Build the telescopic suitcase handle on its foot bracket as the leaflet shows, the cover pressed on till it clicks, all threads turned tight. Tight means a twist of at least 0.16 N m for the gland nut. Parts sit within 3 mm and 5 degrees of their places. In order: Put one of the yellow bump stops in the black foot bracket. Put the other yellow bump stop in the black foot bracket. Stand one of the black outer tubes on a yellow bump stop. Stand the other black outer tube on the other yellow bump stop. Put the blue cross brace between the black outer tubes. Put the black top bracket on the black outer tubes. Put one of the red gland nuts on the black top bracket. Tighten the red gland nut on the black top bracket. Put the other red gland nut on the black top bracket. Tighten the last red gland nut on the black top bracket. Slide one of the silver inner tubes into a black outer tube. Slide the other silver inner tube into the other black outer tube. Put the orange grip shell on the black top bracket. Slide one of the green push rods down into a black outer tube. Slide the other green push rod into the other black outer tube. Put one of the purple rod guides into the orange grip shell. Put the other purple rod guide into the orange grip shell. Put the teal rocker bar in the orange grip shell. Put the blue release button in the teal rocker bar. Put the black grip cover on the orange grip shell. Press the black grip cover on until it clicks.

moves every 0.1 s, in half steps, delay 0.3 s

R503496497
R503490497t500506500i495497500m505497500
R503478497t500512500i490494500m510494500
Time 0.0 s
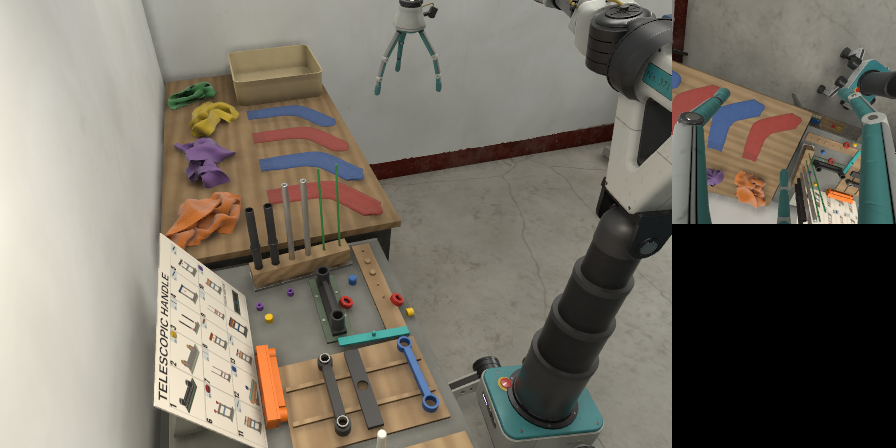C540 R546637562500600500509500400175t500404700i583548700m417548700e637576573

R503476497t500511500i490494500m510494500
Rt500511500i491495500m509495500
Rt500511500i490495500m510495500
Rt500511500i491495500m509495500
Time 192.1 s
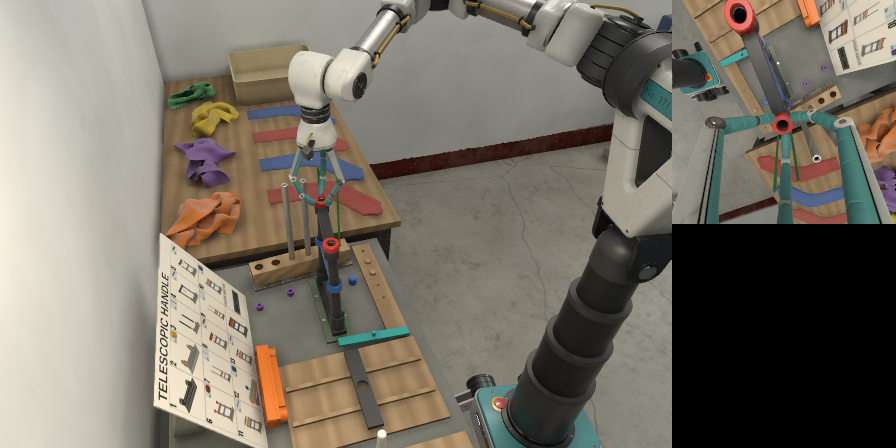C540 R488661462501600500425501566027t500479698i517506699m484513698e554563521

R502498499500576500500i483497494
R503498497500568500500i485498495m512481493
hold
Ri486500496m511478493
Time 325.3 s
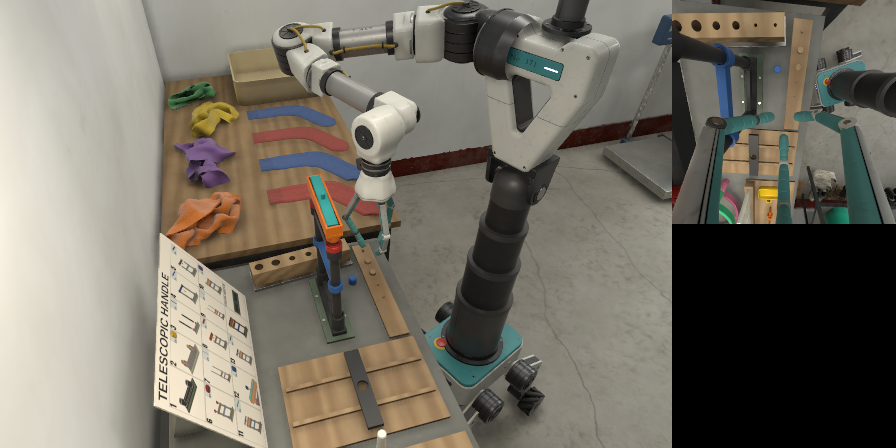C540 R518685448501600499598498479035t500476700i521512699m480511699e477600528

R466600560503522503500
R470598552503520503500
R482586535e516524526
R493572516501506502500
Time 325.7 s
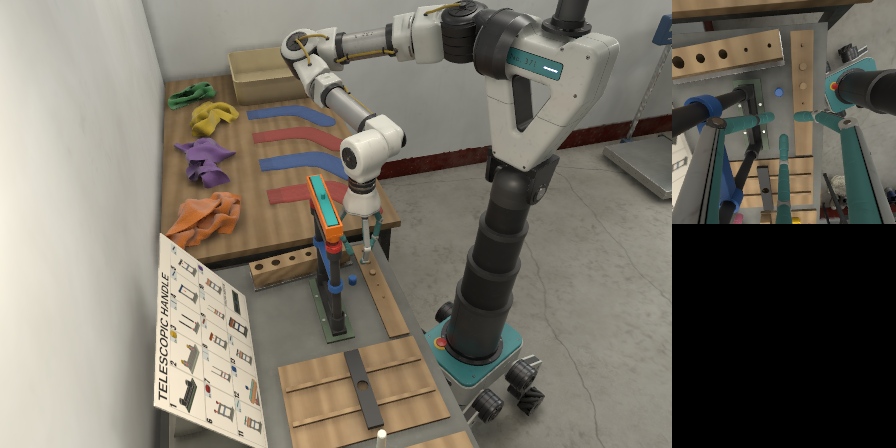C540 R511704459500600501594500465035t500476700i521512699m480511699e481609541

R500550503
R503534500
R503518497
R503510500
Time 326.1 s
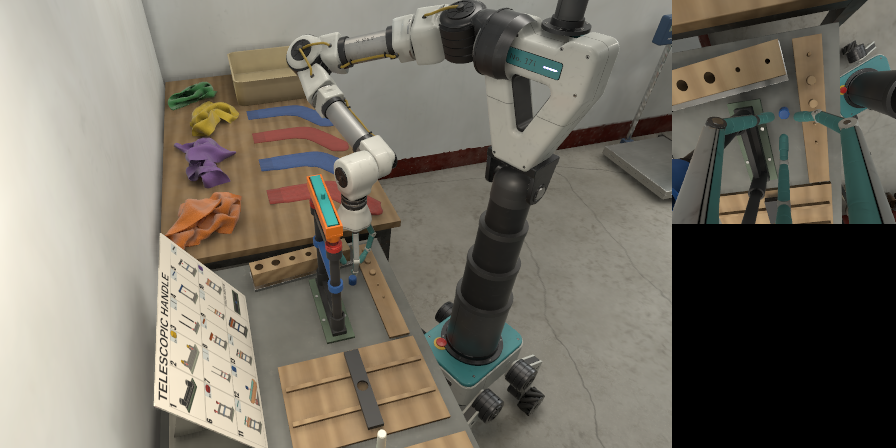C540 R507719465499600502591501458035t500476700i521512699m480511699e484614546

hold
hold
hold
R503508500497500500500
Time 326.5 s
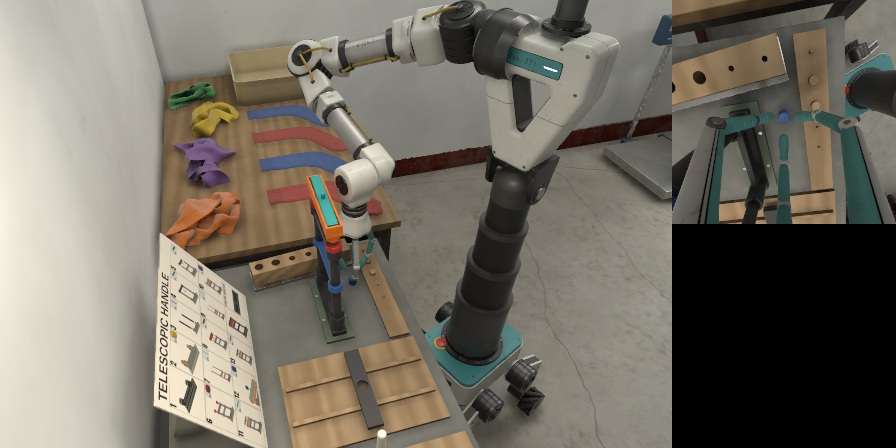C540 R508723465499600502591501458035t500476700i521512699m480511699e484616545

R503520500
R503532500497502500500
R502536499
R502534499
R503526500
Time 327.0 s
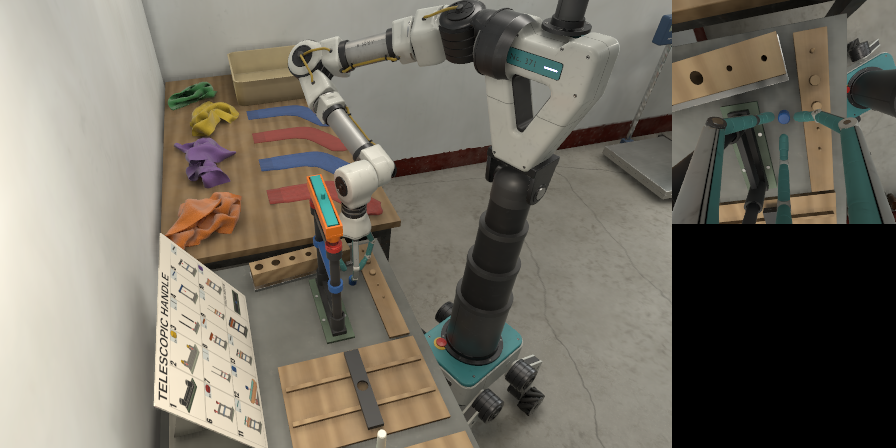C540 R507725465500600501591501458035t500476700i521512699m480511699e484617545

R503516500
hold
hold
Rt500504499i498499500m502499500
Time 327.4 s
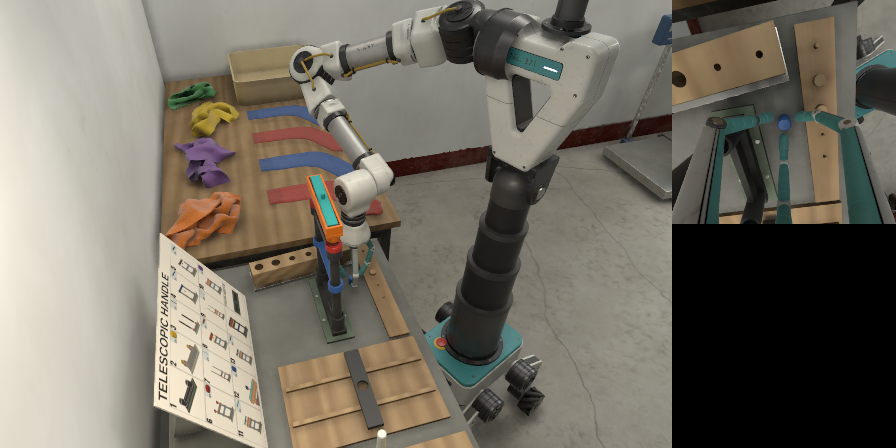C540 R507731465500600500590501457035t500476700i521512699m480511699e485620544

Rt500506499i493496500m506497500
Rt500506500i496498500m508496501
Rt500504500i496498500m503498500
Rt500501500i499500500
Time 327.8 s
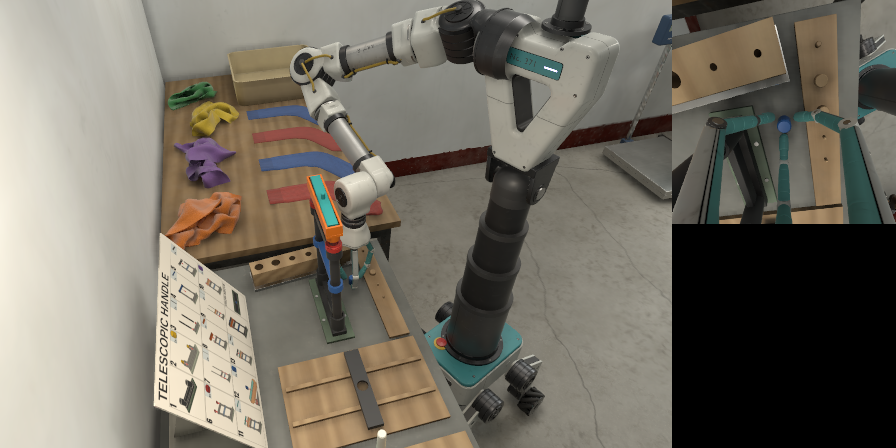C540 R507732465500600500590501457031t500479699i520511699m481511699e485621544

Rt500504499i493496498m505497498
Rt500502500i498499500m502499500
Ri498499500m502499500
Rt500505498i493496497m507497497
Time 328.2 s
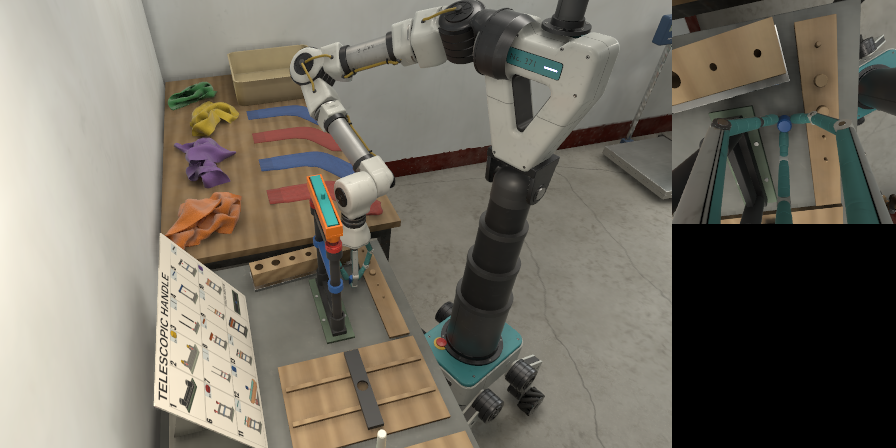C540 R507732465500600500590501457021t500484699i515509699m486508699e485621544

Rt500506498i491495497m508496497
Rt500507498i491494497m508496497
hold
R503494500
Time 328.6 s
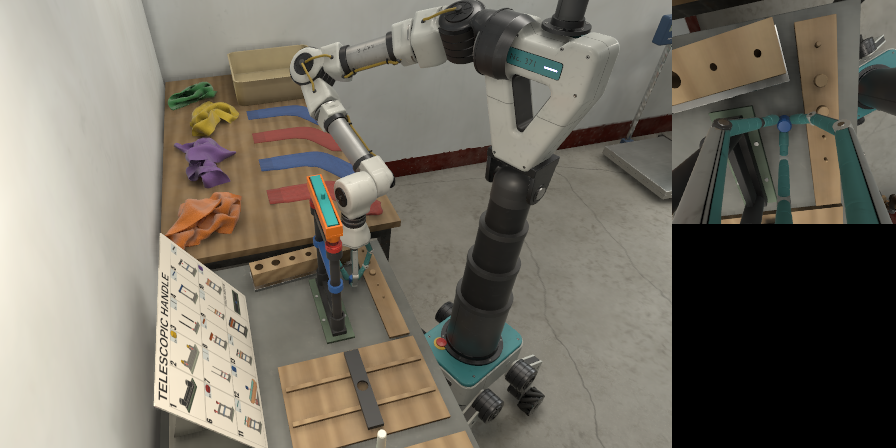C540 R507732465500600500590501457017t500485699i513508699m487507699e485621544

R503480500
R503458500
R504428499
R509406498
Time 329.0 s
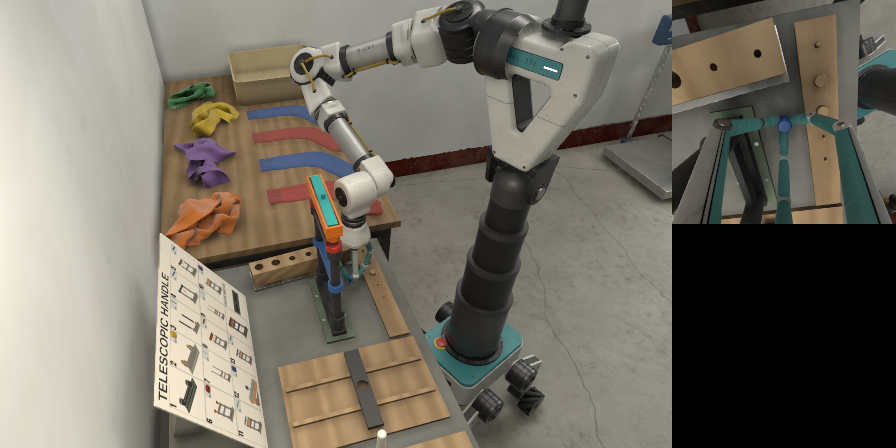C540 R507732465500600500590501457017t500486699i513508699m488507699e485621544

R517392483e487454506
R526390466e482460484
R533392448e477466459
R538396439e475468443
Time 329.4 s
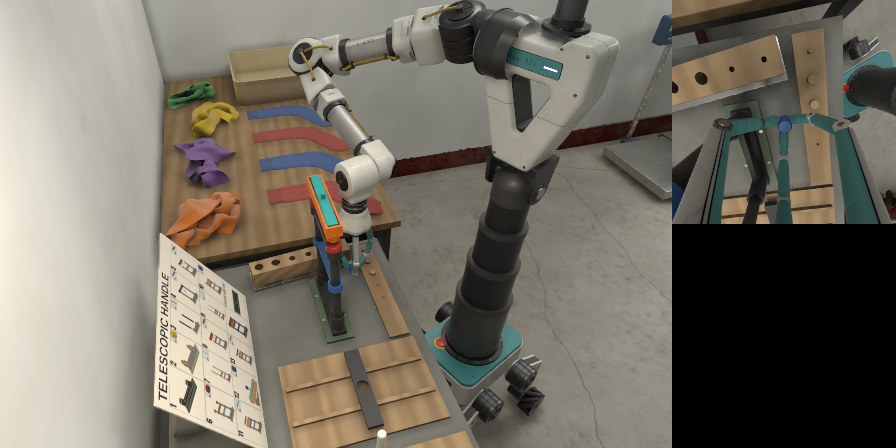C540 R508719465499600500590500457016t500486699i514508699m487506699e485616547

R541398433t500504499i490495497m509498498e474464429
R541398433
R537398434
R532398438
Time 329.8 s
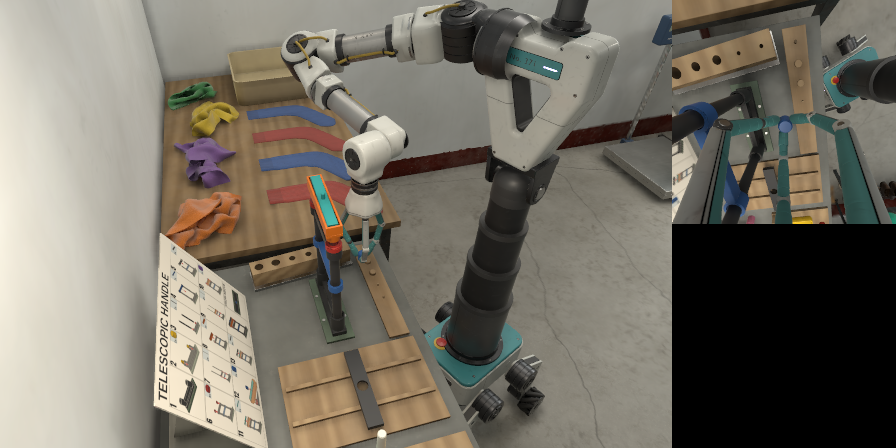C540 R514700456499600500590501457016t500487699i514508699m487506699e481610540

R521398447
R511398456
R496398467i489496496m509498497
R487398474
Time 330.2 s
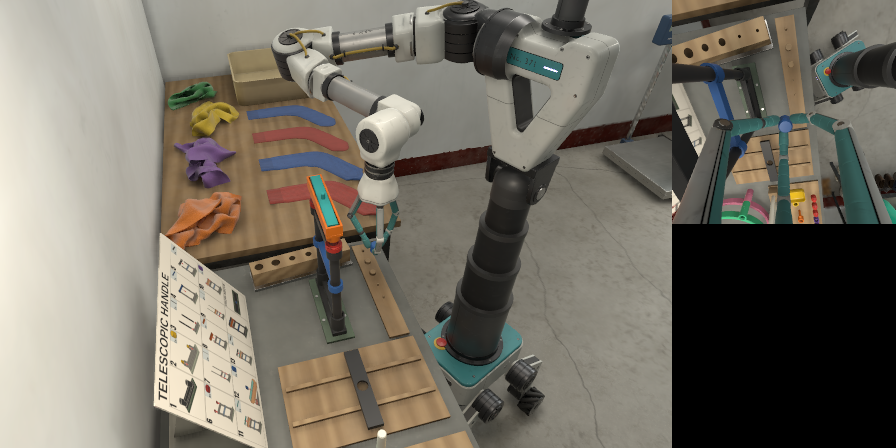C540 R519681444499600500590501457016t500487699i514508700m488507699e476603525

R472398484
R461396493e499438524
R446396503
R436398510
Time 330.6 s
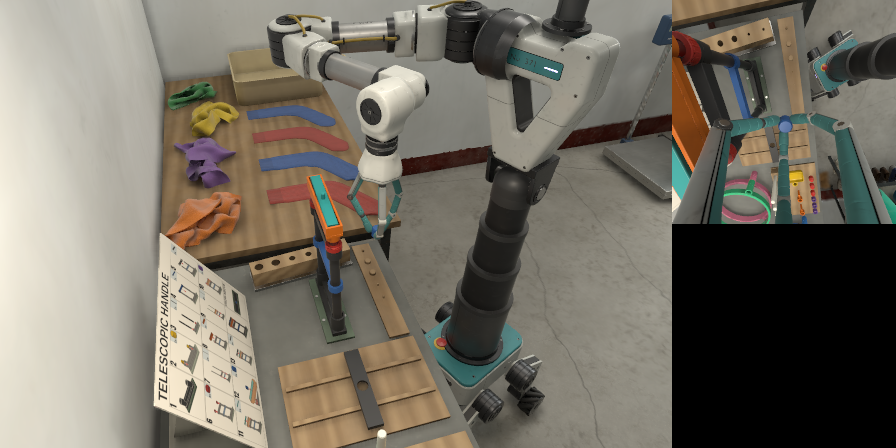C540 R518663438499600500590501457016t500487699i514508699m488507699e475592518

R432400514
R430398515
R430398515
R433408515t500503499m509499497
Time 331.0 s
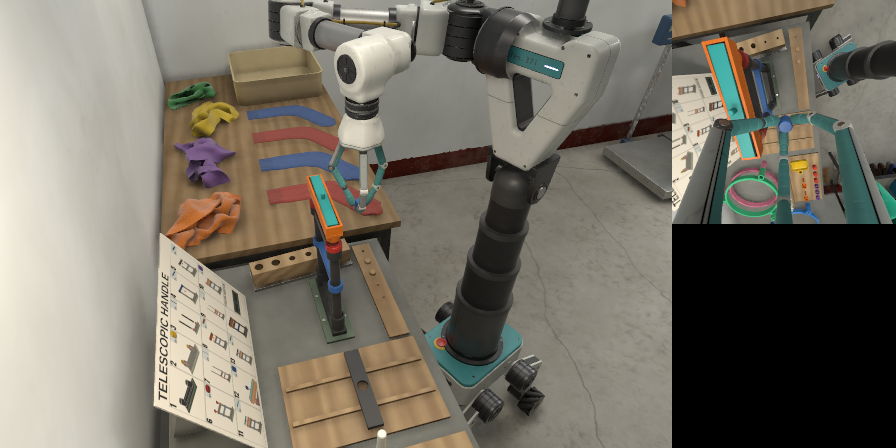C540 R508645439500600500590500457016t500487699i514508699m488507699e475582523

R446448513
R462494510
R481534505e501518517
R493552501e500524513
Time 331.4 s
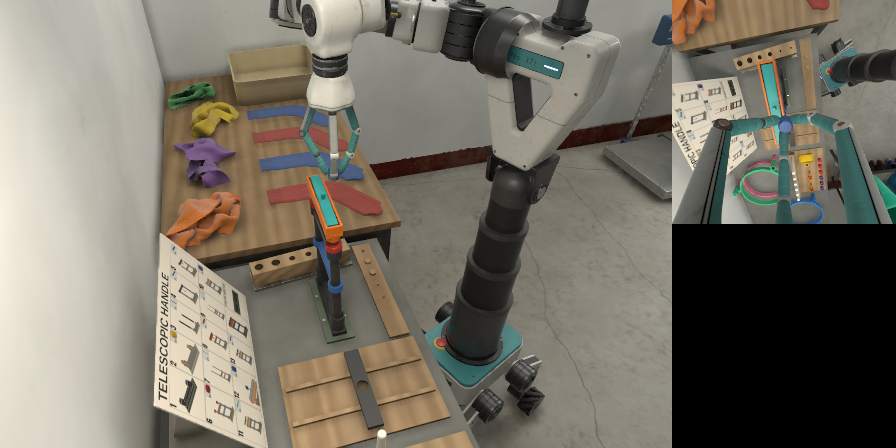C540 R495628442500600500590500457016t500487699i514508699m488507699e477575529

R502548499e500518510
R504534499e500514510
R504518499e500510510
R504510499
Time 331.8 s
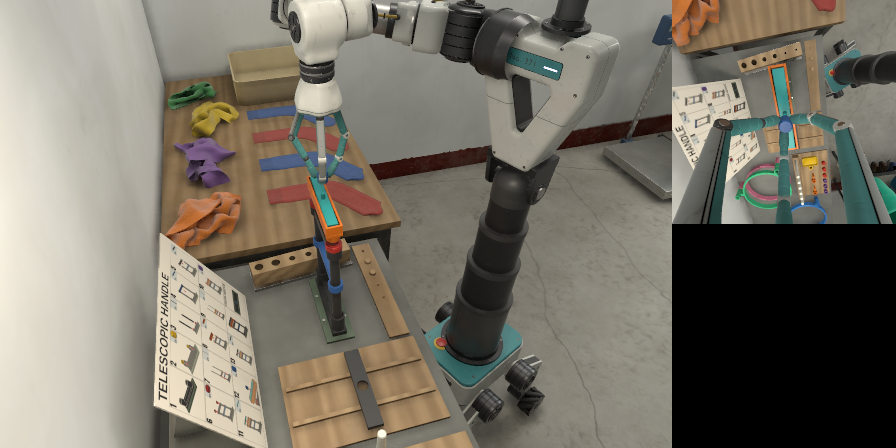C540 R490633443500600500590500457016t500487699i514508699m488507699e477576531

hold
hold
hold
R503504500503500497500
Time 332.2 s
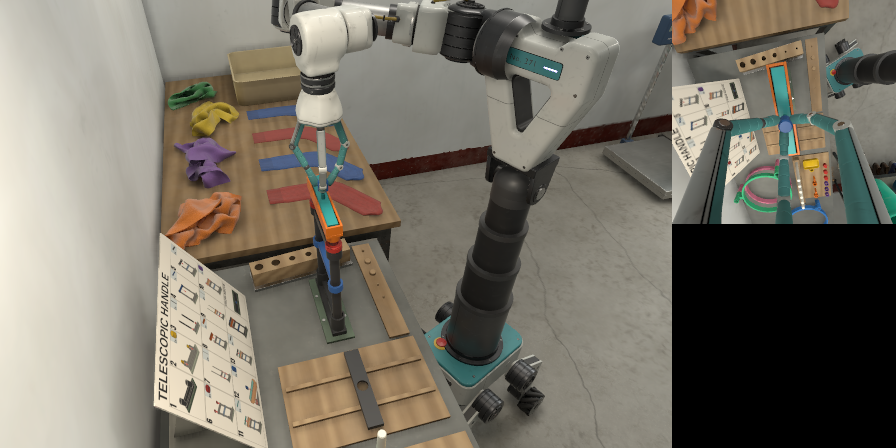C540 R490637443500600500590501457016t500487699i514508699m488507699e477578532

R501512502503500495500
R500514500t500502499i488496496
R502512499
R503508500
R504508499
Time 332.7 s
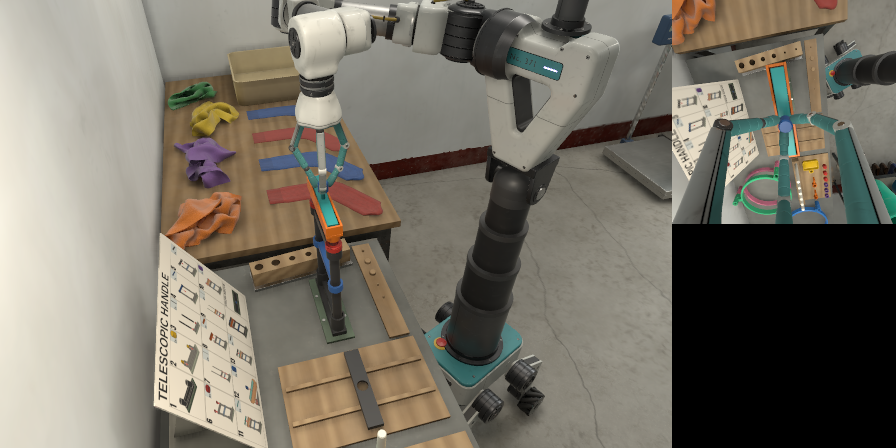C540 R490638443501600502590500457016t500487699i514508699m488507699e477579531

R503508500
R503508500
R503508500
R504508499
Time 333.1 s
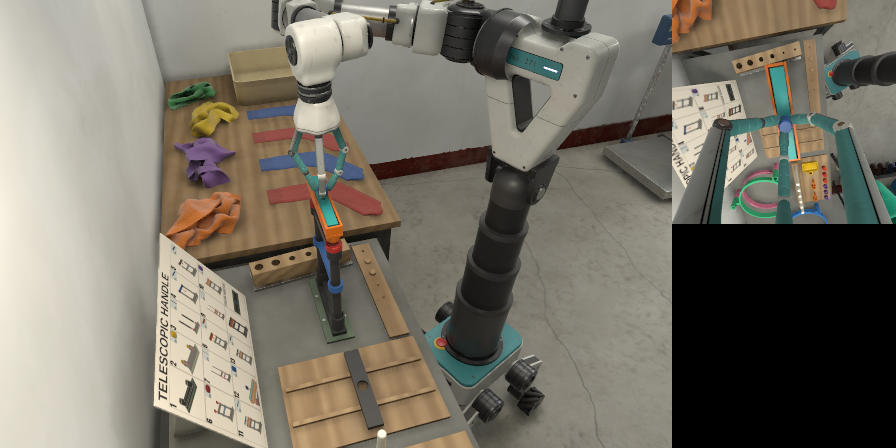C540 R490641443502600502590499457017t500487699i514508699m488507699e477580531

R504506499
hold
hold
hold
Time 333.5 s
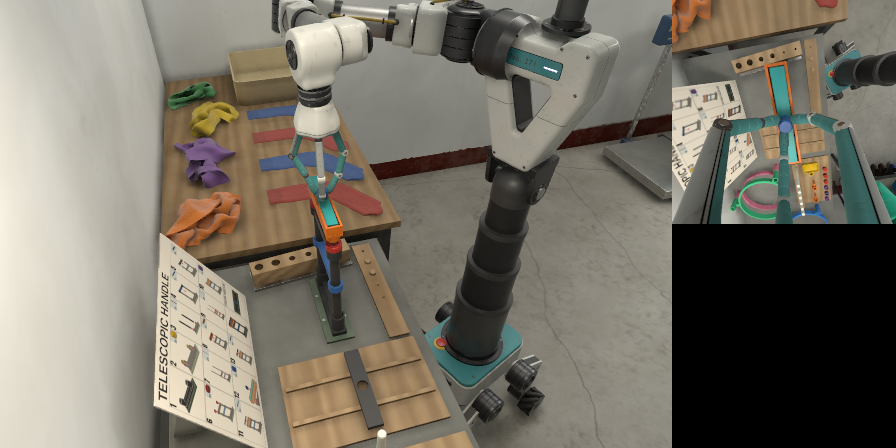C540 R490643443502600502590499457017t500487699i514508699m488507699e477581532

hold
hold
Rm509499498
R504500499
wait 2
Rt500501500i494498498m505499499
Rt500499500i500500501m500500501
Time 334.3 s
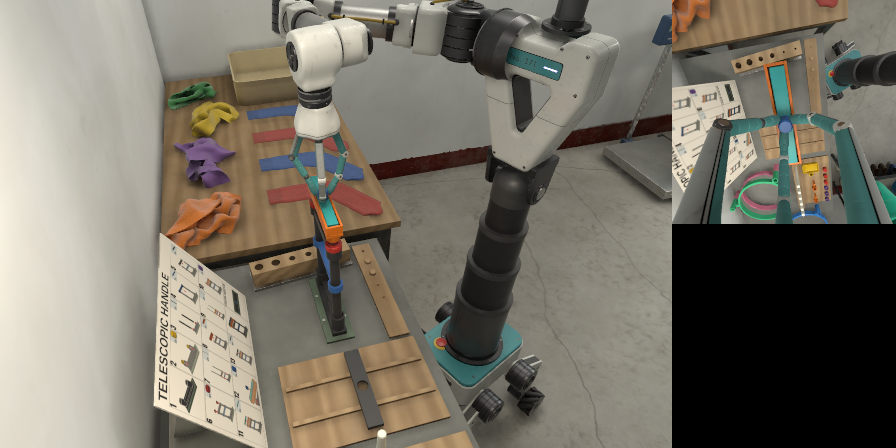C540 R490643443502600502590499457017t500487698i514508699m488507699e477581532

Ri501500500m499501500
Rt500498500i501501500m499501500
Rt500498500i501501499m498501499
Rt500497500i502502500m498502500
Rt500494500i504502500m495503500
Ri504502500
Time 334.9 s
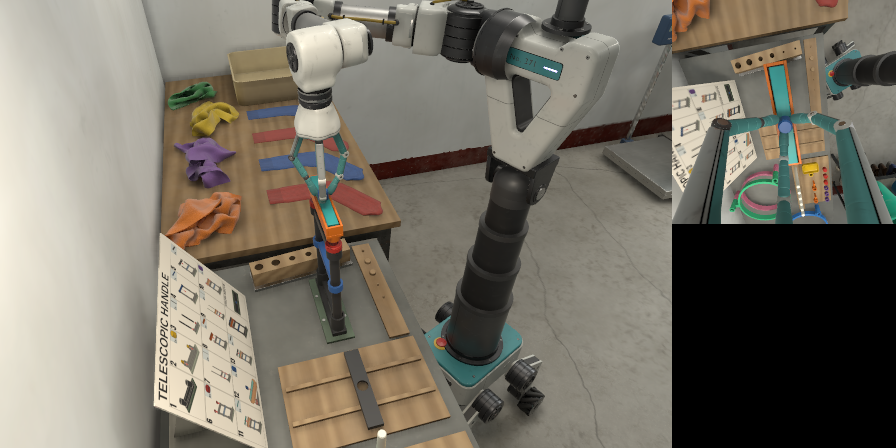C540 R490643443502600502590499457020t500484699i515509700m486508699e477582532

Rt500496501m496502500
hold
hold
hold
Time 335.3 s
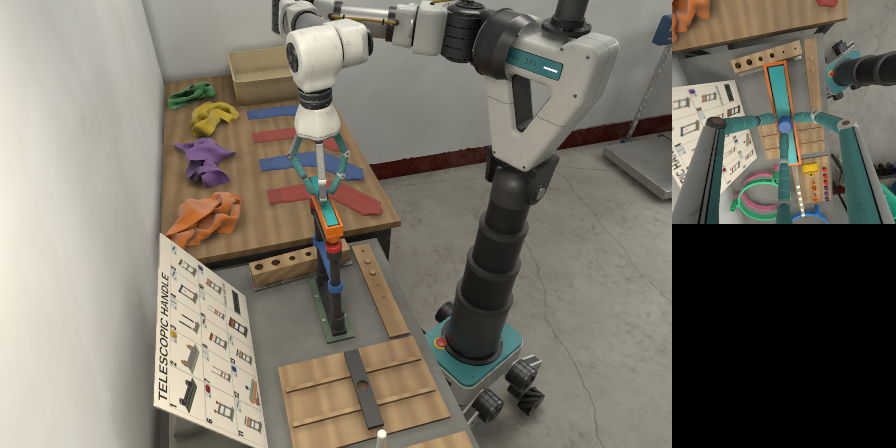C540 R490643443502600502590499457031t500478699i519512699m481511699e477582532

R503478500t500494500i505502500m495503500
R503456500t500489500i510505500m490506500
R505426496t500487500i511506500m489506500
R508414488500498500500
R517440463500490500500
R527482437500478500500
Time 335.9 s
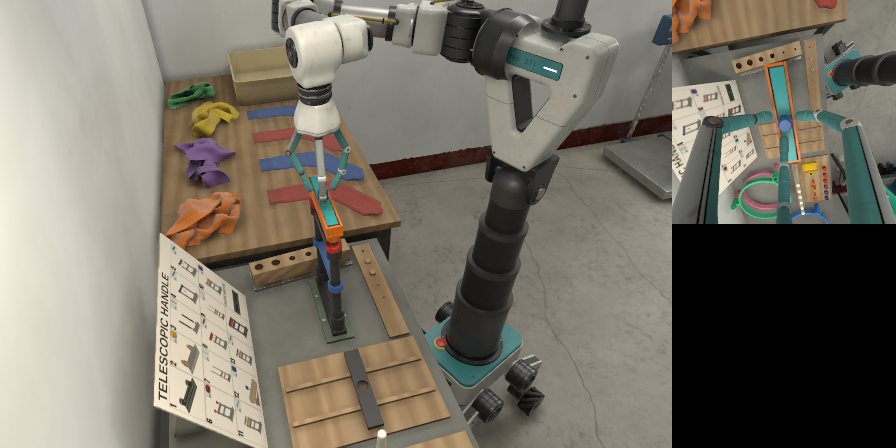C540 R490640443502600502590499457046t500471700i525514699m475515699e477580532

R537526412500470500500e494504415
R542550399498464501500
R546560394498464501500
R546562394497462503500
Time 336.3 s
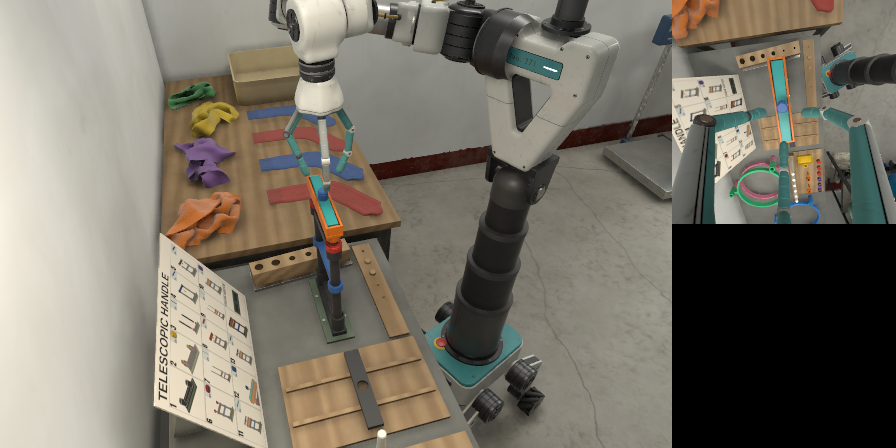C540 R492630438502600502593499463062t500463700i532518699m468518699e476576524

R546564394496464501500
R546564394496464501500
R545564397497464500500e519532408
R542566402497462500500
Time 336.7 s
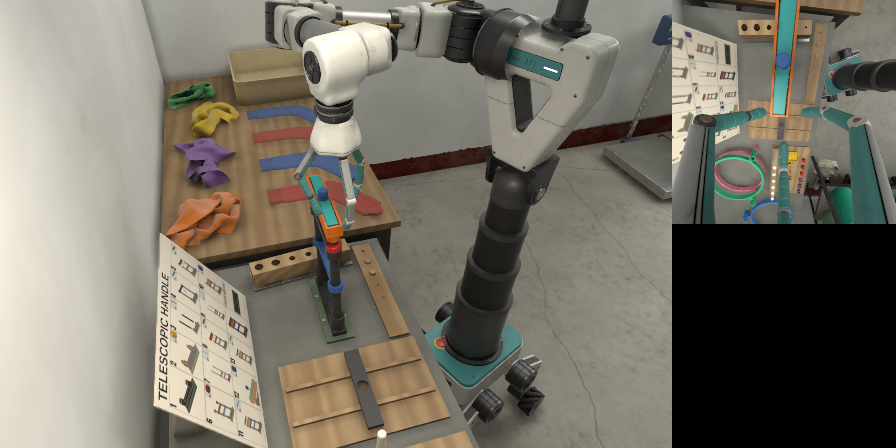C540 R499640419501600502599499484062t500463700i532518699m468518699e476579505

R537572412496462501500
R534582424496466501500
R526592440496476501500
R521600452
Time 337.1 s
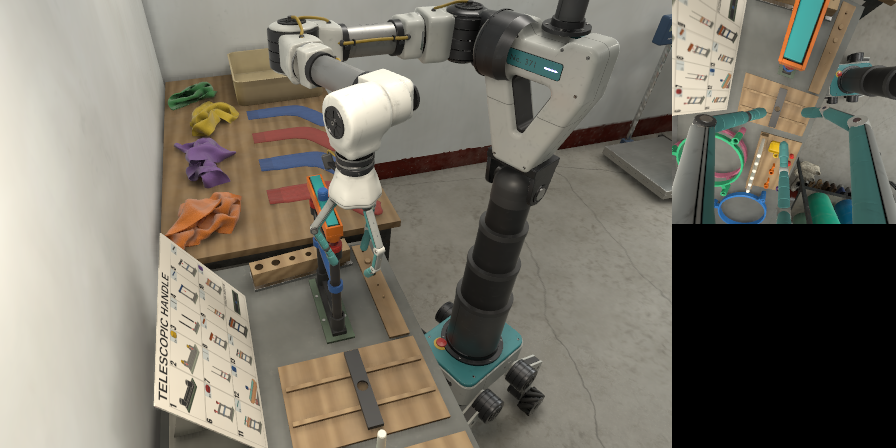C540 R507652400501600501600499508062t500463700i532518699m468518699e479585487

R515610470498496501500
R509616482e514560486
R507624492e514562492
R503622497
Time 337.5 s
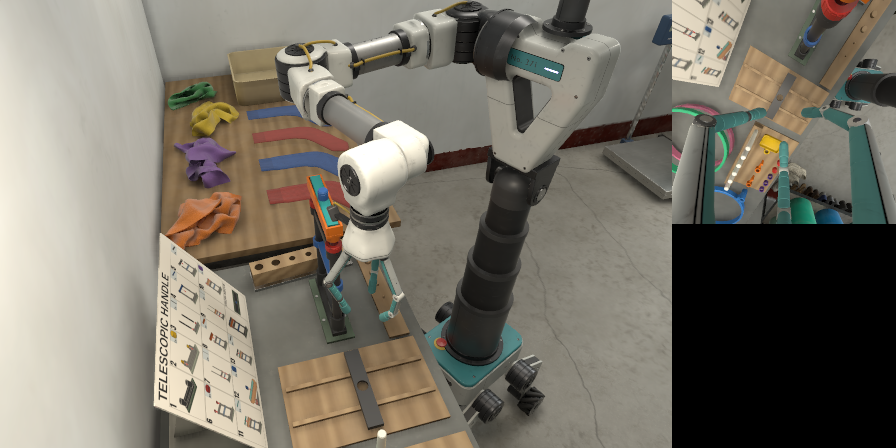C540 R511669388501600500597499524062t500463700i532518699m468518699e483595476

R503610500
R503588500
R503562500
R503540500
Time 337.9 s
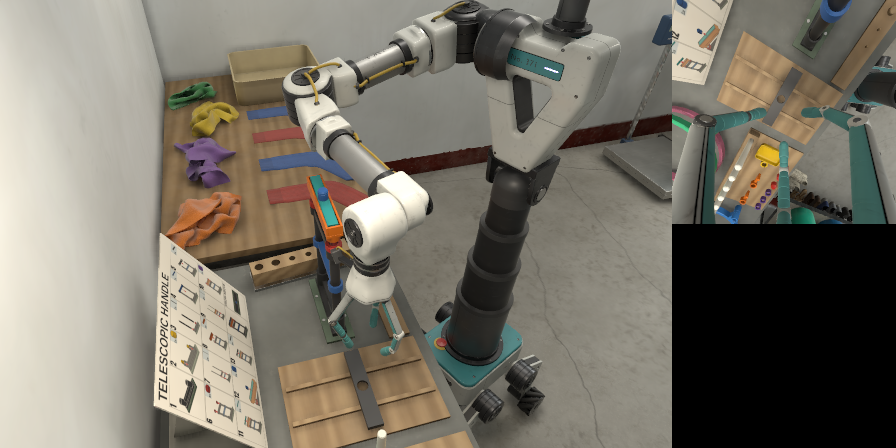C540 R512691385501600500597499525062t500463700i532518699m468518699e486606473

R503520500
R503510500
hold
hold
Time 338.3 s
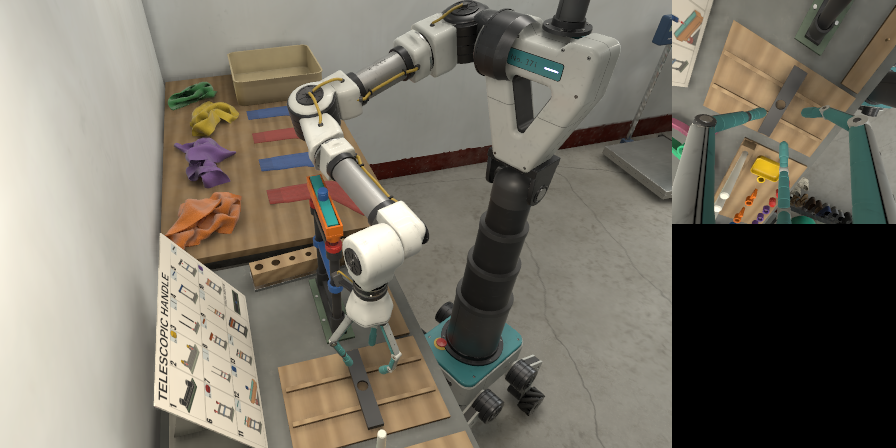C540 R512704386501600500597499524062t500463700i532518699m468518699e488613473

hold
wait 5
Re496478495
Re493444485
Re494416474
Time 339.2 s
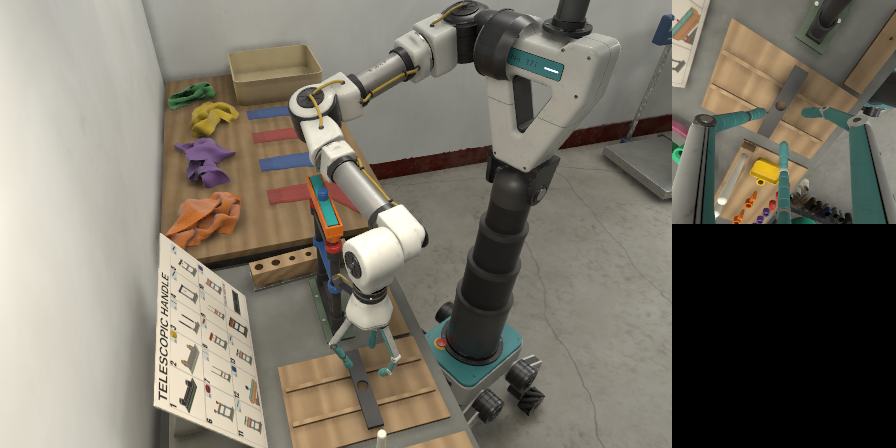C540 R512706386501600499597499524062t500463700i532518699m468518699e489614473

Re499406467
Re505404468
Re514406460
Re521406460
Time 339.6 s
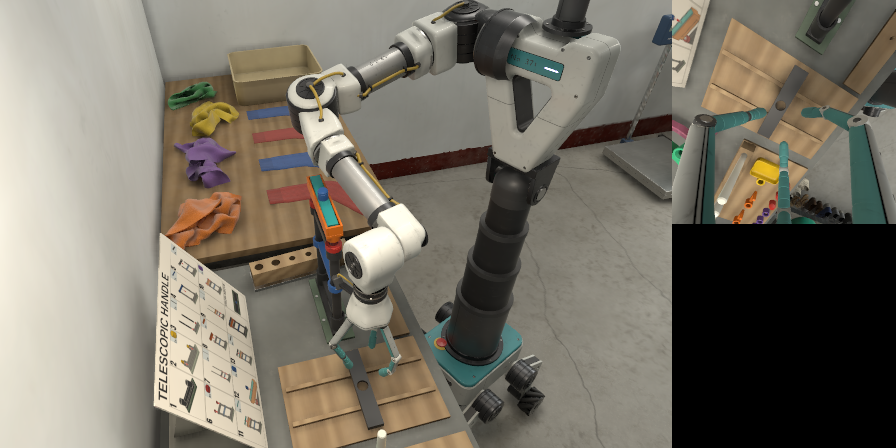C540 R512706385501600499597499524062t500463700i532518699m468518699e488606471

hold
hold
R503498500
hold
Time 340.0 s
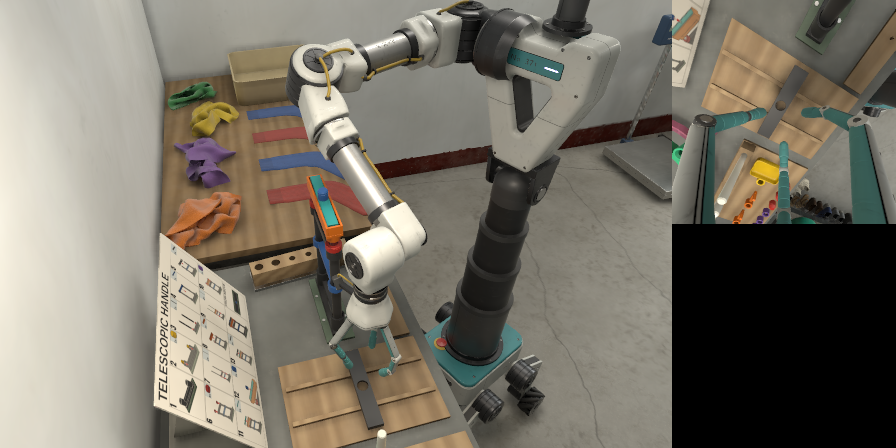C540 R512706386501600499597499524062t500463700i532518699m468518699e490589464

hold
hold
R503518500
R500538500
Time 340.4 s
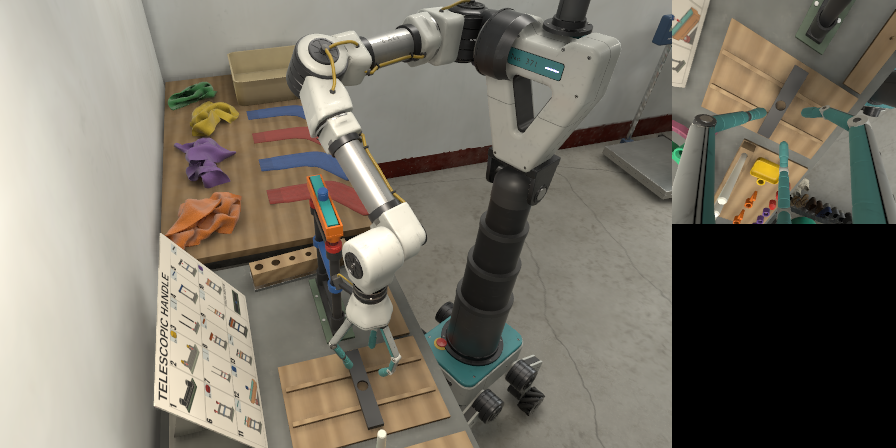C540 R512706385501600499597499524062t500463700i532518699m468518699e491585462

R501558502
R502564499501500502500
R503554500
R503538497e510526490
R503522500e507512492
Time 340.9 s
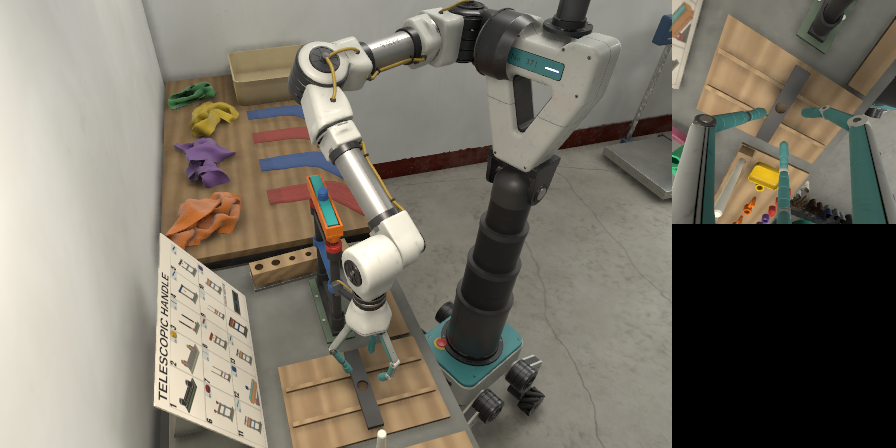C540 R512712386501600500597499524062t500463700i532518699m468518699e491590461

R500512500
R503504500
hold
hold
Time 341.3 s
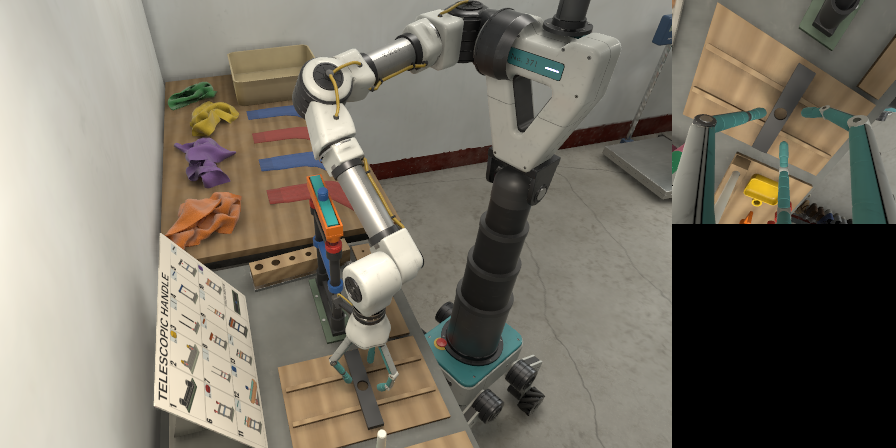C540 R512720386501600500597499524062t500463700i532518699m468518699e493595459

hold
hold
R503508500
R504520499
R506530501
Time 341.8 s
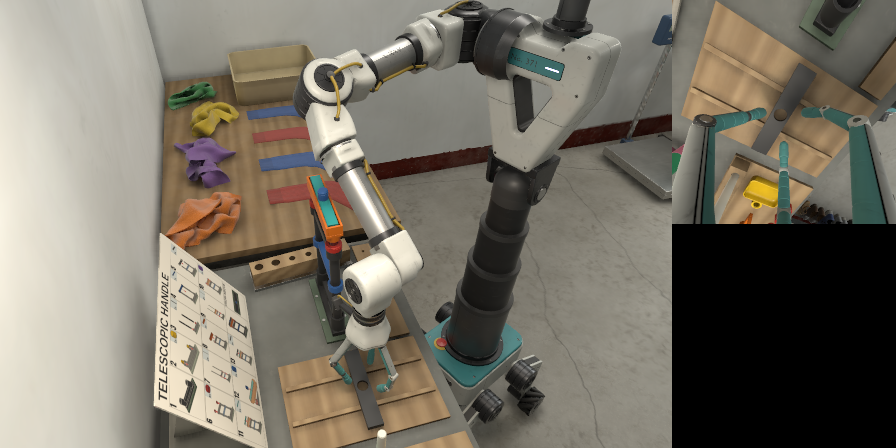C540 R512721386500600500597500524062t500463700i532518699m468518699e493595459

R506534501501498502500
R503532500
R503528500
R503516500
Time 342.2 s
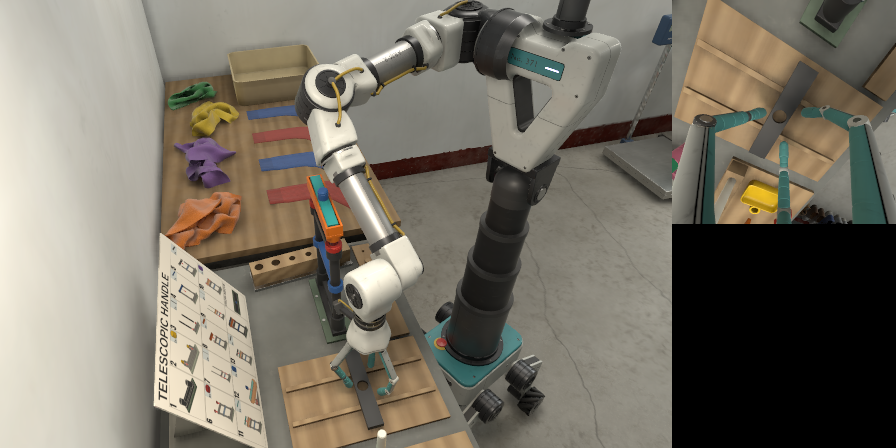C540 R512725385501600500597499525062t500463700i532518699m468518699e494598458

hold
R503500500
Rt500503500i498499500m502499500
Rt500509500i493496500m507496500
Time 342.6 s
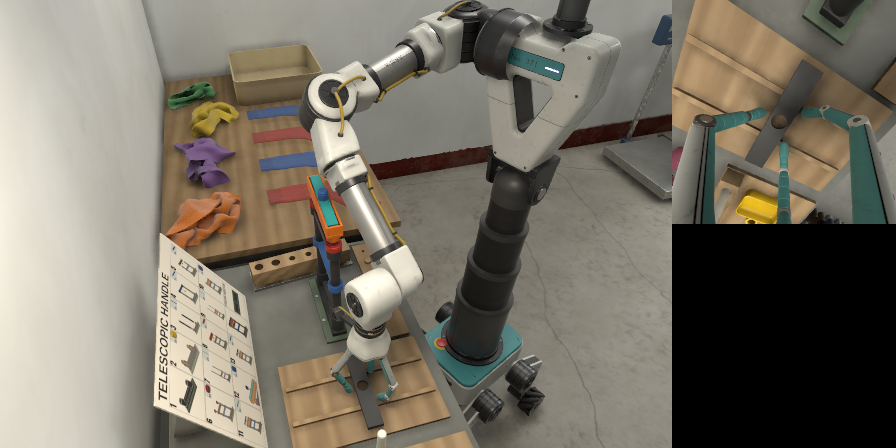C540 R512729386500600501597500525062t500463700i532518699m468518699e495602457

Rt500502500i498499500m501499500
Rt500506499i492496499m507496499
Rt500503500i498499500m502499500
Rt500505500i496498500m504498500
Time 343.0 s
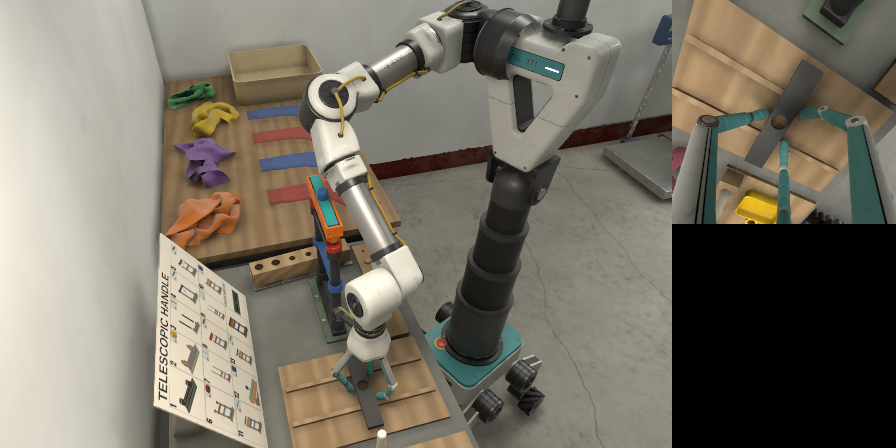C540 R512729386500600501597500525052t500468700i528516700m472516699e495602457

Rt500501500i499499500m501499500
Rt500505498i493495498m506496498
Rt500509497i488492496m511493497
Rt500510498
Rt500511498i491492498
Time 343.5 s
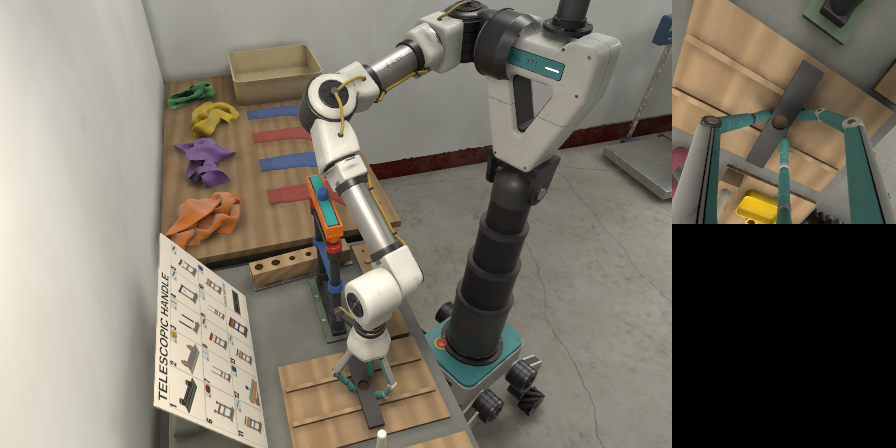C540 R512729386500600501597500525046t500470700i525515699m474515699e495602458

Ri494492499m504494499
Rt500510498i495491498
hold
Ri495490498m503492499
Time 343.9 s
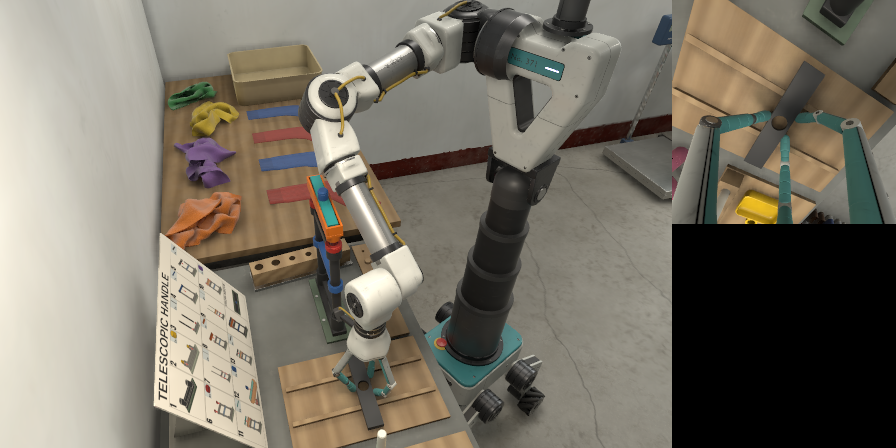C540 R512729386500600501597500525038t500472699i520514698m480514698e495602458

hold
R503494500
R503480500
R503460500i496490498
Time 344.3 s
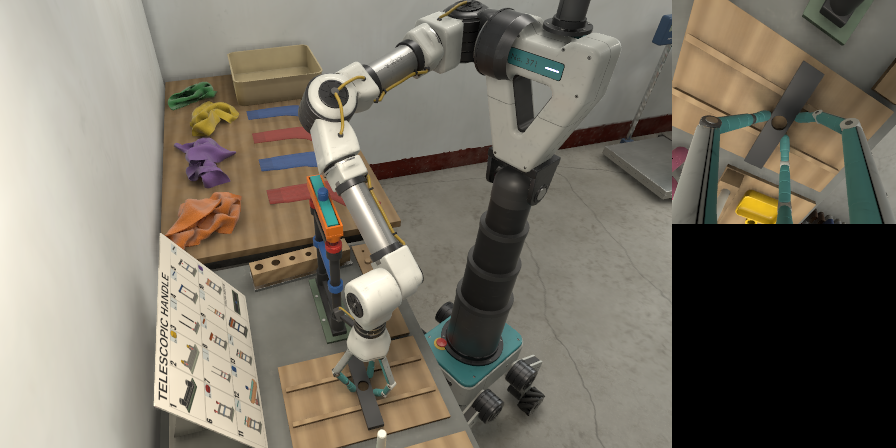C540 R512729386500600501597500525039t500471699i520513699m480513698e495602458

R506434508e484450513
R511412520i497490498m502493499e478434520
R523402541e470420537
R535402559e468422546
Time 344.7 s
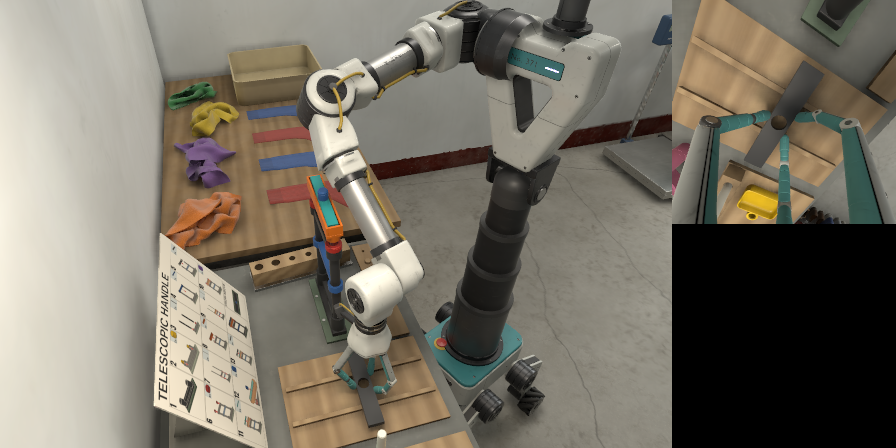C540 R512725386500600500597500525039t500471699i520513699m480513698e494600458

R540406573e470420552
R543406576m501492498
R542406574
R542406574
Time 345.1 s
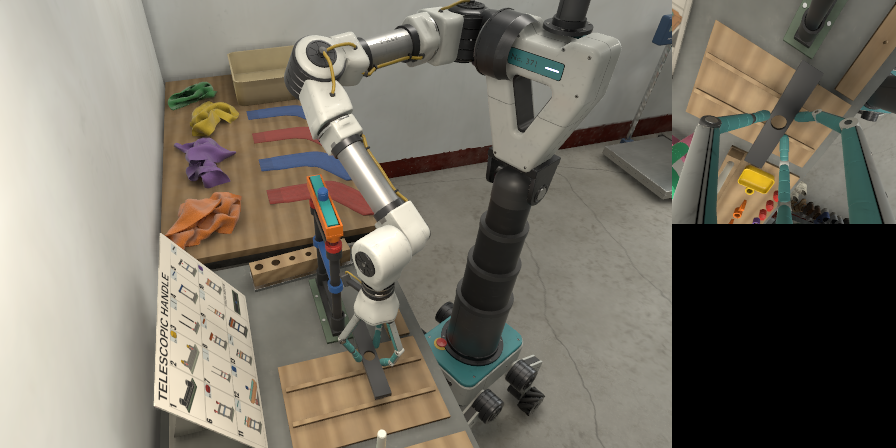C540 R516708393500600500597500525039t500470699i521512699m480512699e490587464

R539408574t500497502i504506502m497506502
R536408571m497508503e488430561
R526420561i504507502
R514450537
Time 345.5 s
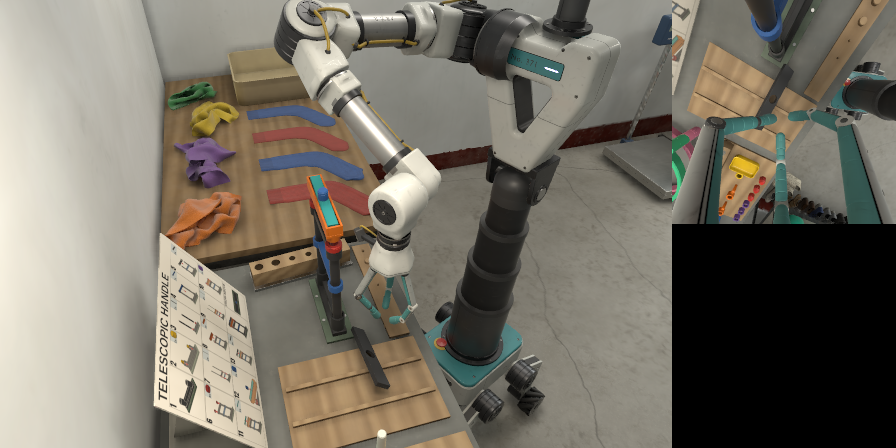C540 R524692407500600500597501525026t500481697i518504697m480505697e485573474

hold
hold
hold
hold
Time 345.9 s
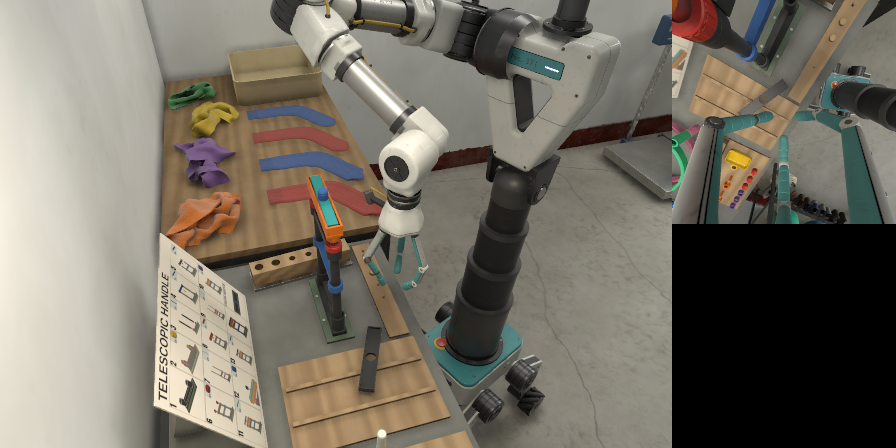C540 R528679417500600500597500525039t500474700i522513700m477513700e484562484

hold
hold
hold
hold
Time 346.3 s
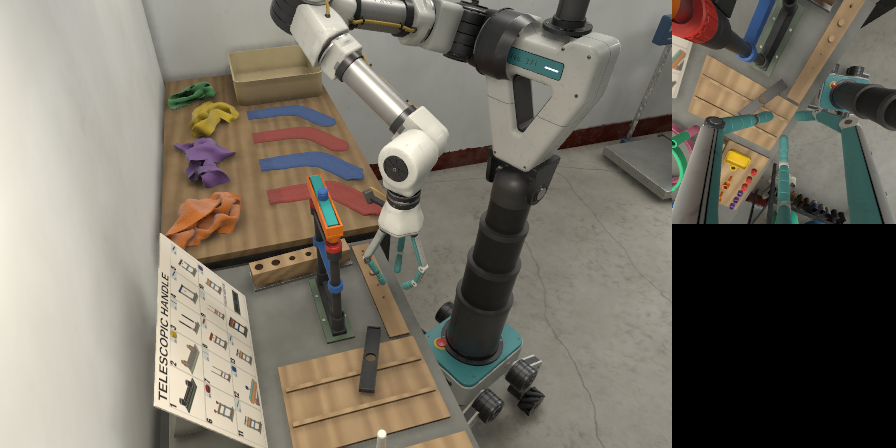C540 R528679417500600501597500525039t500474700i522513700m477513700e484562484

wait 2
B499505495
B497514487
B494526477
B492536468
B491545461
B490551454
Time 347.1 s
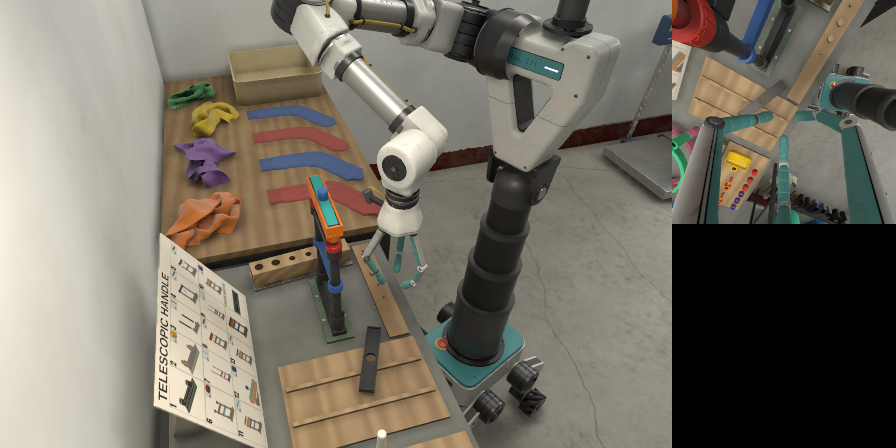C540 R528679417500600500597500523039t500474700i522513700m477513700e486562484

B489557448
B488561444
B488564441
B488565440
